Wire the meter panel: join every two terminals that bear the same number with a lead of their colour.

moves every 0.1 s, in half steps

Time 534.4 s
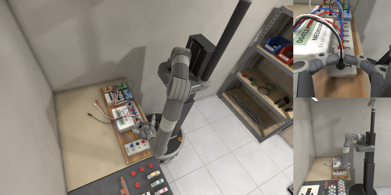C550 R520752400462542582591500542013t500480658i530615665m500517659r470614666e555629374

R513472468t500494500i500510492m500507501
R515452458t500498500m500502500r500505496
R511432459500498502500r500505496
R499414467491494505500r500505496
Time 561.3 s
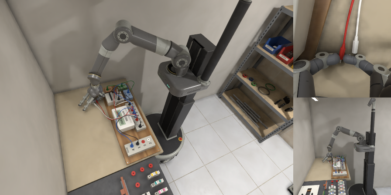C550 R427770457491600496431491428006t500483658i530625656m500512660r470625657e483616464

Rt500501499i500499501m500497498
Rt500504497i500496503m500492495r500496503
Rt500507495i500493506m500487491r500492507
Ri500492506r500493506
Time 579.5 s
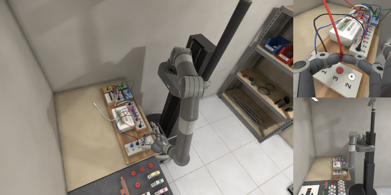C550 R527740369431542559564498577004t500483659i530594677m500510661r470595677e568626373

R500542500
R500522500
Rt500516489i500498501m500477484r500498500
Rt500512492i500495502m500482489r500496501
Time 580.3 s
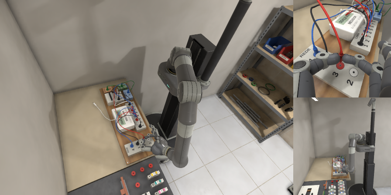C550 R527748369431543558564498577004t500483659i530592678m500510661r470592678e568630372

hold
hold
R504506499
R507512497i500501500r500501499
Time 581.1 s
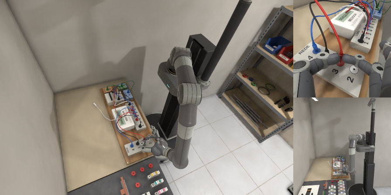C550 R528751368431543558564498577004t500483659i530594677m500510661r470594677e568633371

R498504502
R500504502
R500504502
R498504502
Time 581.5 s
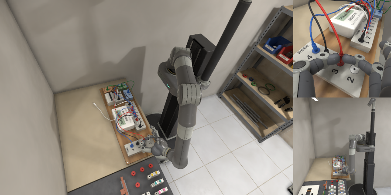C550 R528752369431543558564498577004t500483659i530594677m500510661r470594676e568634371

hold
R500502502
hold
hold
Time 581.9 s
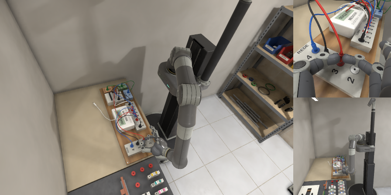C550 R528753369431543558564498577004t500483659i530594677m500510661r470594676e568634371

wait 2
R500502500
hold
R500502500
R500502500t500511493i500501500m500484490
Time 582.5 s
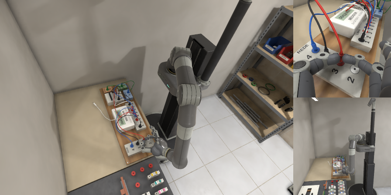C550 R528753369431543558564498577004t500483659i530594677m500510661r470594676e568635371

R500504500t500513492m500481488
Rt500514490m500478485
R500504500t500516489m500476483
Rt500518488m500474481
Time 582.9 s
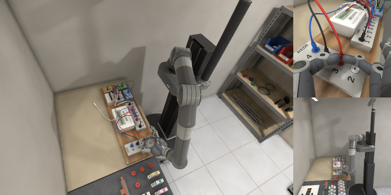C550 R528753369431543558564498577004t500483659i530595676m500510661r470594676e568635371

R500506500t500518487m500473480
hold
R500504500
R502504500
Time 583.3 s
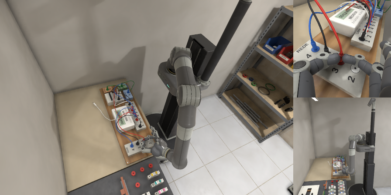C550 R528754369431542558564498577004t500483659i530595676m500510661r470594676e568636371

hold
R500504502
hold
hold
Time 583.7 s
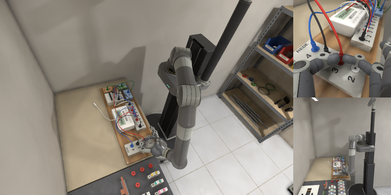C550 R528754369431543558564498577004t500483659i530595676m500510661r470594676e568636371

hold
R500502500t500514491m500478486
R500500500t500505497m500492496
R497494504t500499500m500501500
R495488505500500502500t500498500m500502500
R493484507497502504500t500496500m500504500
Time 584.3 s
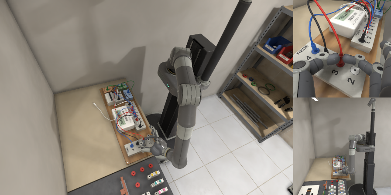C550 R527752369430542558564499577006t500482659i530595676m500511661r470594676e568634371

R493486507t500495500m500505500
R495492503t500495500i500514492m500508500r500515492
Rt500498499i500520488m500506499r500520489
Ri500520487m500503499r500520488
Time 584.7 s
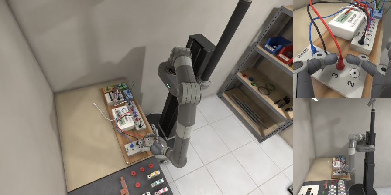C550 R526751370431542558564500577018t500478658i530610668m500519660r470610668e567632372

Ri500515490r500516489
Rt500501500i500510492r500511491
Ri500507495r500507494
hold
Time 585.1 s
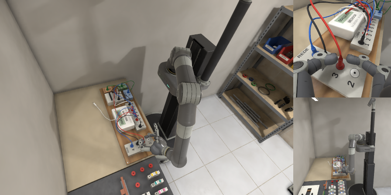C550 R526751370431542558564500577017t500479658i530623658m500519660r470621661e567632372

Rt500502500i500503498m500498500
Rt500505500m500495500
Rm500495500
Rt500504500m500495500
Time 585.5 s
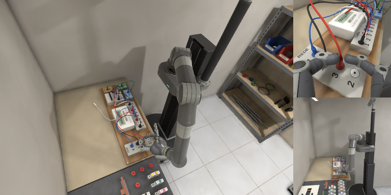C550 R526751370431542558564500577009t500483658i530624658m500514660r470621660e567632372

Rt500504500m500495500
Rt500504500m500495500
Rt500504500m500495500
Rt500501498i500501499m500497498
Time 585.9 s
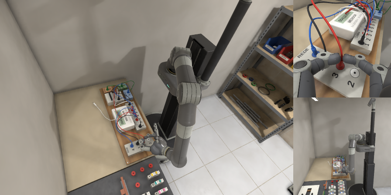C550 R526751370431542558564500577003t500485659i530624658m500511661r470621660e567632372

Rt500503497i500498501m500494496r500500499
Rt500505495i500494505m500490493r500496503
Rt500508495i500492507m500488493r500493505
Ri500493505r500494504
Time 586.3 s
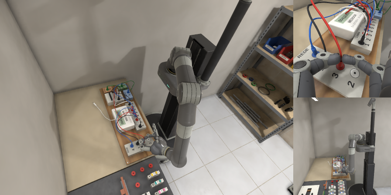C550 R526751370431542558564500577001t500485658i530615665m500509659r470613666e567632372

Ri500495504m500489494r500497502
Ri500495503r500499500
Ri500494504
R500506500t500508495
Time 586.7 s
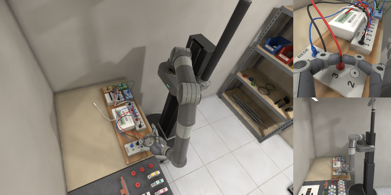C550 R526751370431542558564500576001t500485658i530607670m500509659r470603673e567632372

R500512500i500495503r500504497
R502516500
R502520500
R500524500i500498501
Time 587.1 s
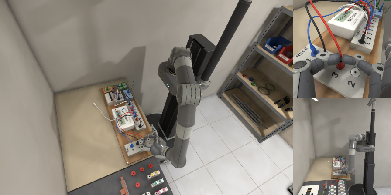C550 R526752370431542559565500576001t500485658i530603673m500509658r470602674e568634371

R500524498
R500526498i500497501
hold
R502526498i500497501m500489496
Ri500496502
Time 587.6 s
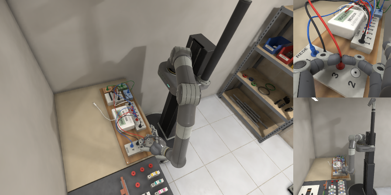C550 R526753370431542559565501576001t500485657i530600674m500509657r470602674e567635371

Ri500496502r500503498
R502516498t500506497i500501499m500493498
R500502500t500499499i500515491m500503501r500512492
R500498500t500492501i500520488m500512502r500521485
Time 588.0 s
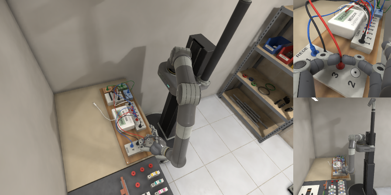C550 R526752370431543558564500577001t500485657i530601673m500509658r470602674e567634371

Rt500490502i500520487m500514503r500519487
R509492491t500492501i500514489m500512503
R518482475i500509493m500505501r500506495
R527464460r500506495
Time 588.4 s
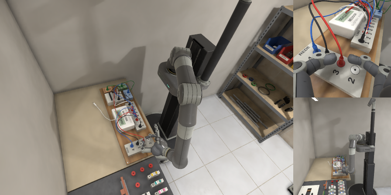C550 R528750367431542558564500577024t500476658i530623659m500523660r470621661e569633371

R532444452
R525422459498500502500
R512406474495502503500
R496410489478506511500
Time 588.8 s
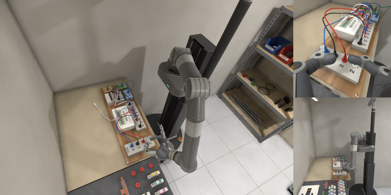C550 R533734359431543558565502576025t500475658i530625657m500523660r470624657e574622374

R486430502452510521500
R482446513437514526500
R479454517433518524500
R477460519432520521500
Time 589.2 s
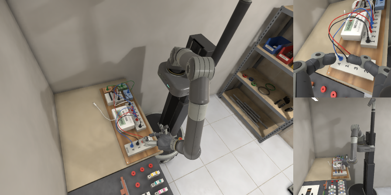C550 R529721360427553544568544559025t500475658i530625657m500523660r470624657e571601383

R474462522430522519500
R470464525431526515500
R467466529431530511500
R463468530432532509500
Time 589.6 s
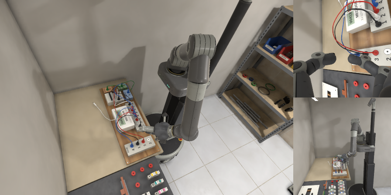C550 R523713365427563526567573513025t500475658i530625657m500523660r470624657e568584396

R460470534432534507500
R457472538433536503500
R455474539435538502500
R451478541438540498500
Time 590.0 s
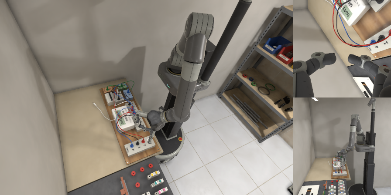C550 R515708372429569513562570463025t500475658i530625657m500523660r470624657e564571411

R449480542440542496500
R448482546442542495500
R444484548446544493500
R441486549448544494500
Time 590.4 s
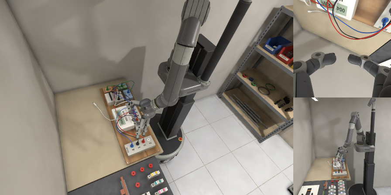C550 R501703383434575501540536416025t500475658i530625657m500523660r470624657e560563425

R439490551453544492500
R439494553455544491500
R435496554459546491500
R432500556463546490500
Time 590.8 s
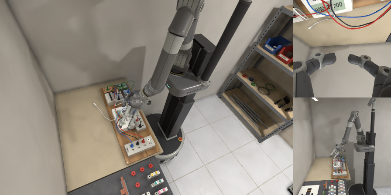C550 R490702393438578496513505401025t500475658i530625657m500523660r470624657e556560435

R432504556465544488500
R430506560469542491500
R427510561475542492500
R427516561479542491500
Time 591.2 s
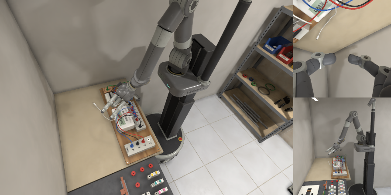C550 R474703406443582496479481404025t500475658i530625657m500523660r470624657e549560440

R428520559481540491500
R425524561485538492500
R425530561491538492500
R428538559497536493500
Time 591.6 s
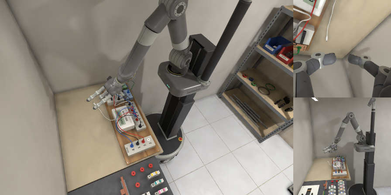C550 R457708420448586503449471419025t500475658i530625657m500523660r470624657e537565438

R430546556501532494500
R430552556503532494500e429550478
R433560554507530495500
R440568547511526496500
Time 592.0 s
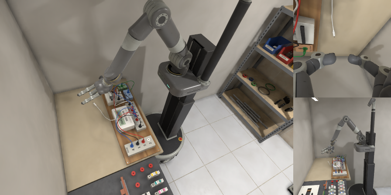C550 R440721434456588518426476437025t500475658i530625657m500523660r470624657e520576434

R447578540513522496500
R454588535513518496500
R461596528509512497500
R470598522
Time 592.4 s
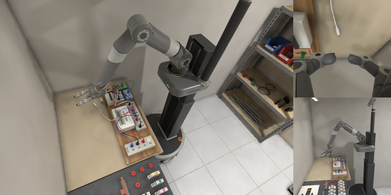C550 R430741443464588532417485447025t500475658i530625657m500523660r470624657e503595430

R483590516502500502500
R493568507
R498534500
R501508496
